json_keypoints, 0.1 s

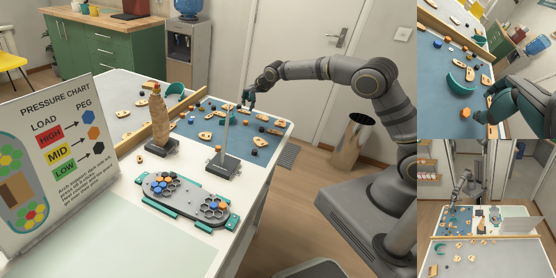R 605 228 97, 0 0 -100, 100 10 0, 21, tips 12 16 104, 13 62 105, 6 36 62. Base. Camera -219 756 596, 75 -33 -58, -36 -93 7
{"arm": {"points": [605.5, 228.2, 217.1, 584.9, 226.4, 97.1, 625.7, 230.3, 97.1], "thumb": [12.3, 15.8, 104.4], "index": [12.6, 62.4, 105.1], "middle": [5.5, 36.4, 62.0]}, "base": [0.0, 0.0, 0.000]}

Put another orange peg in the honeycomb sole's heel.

{"arm": {"points": [609.1, 219.5, 174.5, 588.6, 217.4, 54.5, 629.1, 221.7, 54.5], "thumb": [12.2, 15.9, 104.4], "index": [12.6, 62.9, 105.2], "middle": [5.5, 36.4, 62.2]}, "base": [0.0, -0.1, 0.000]}
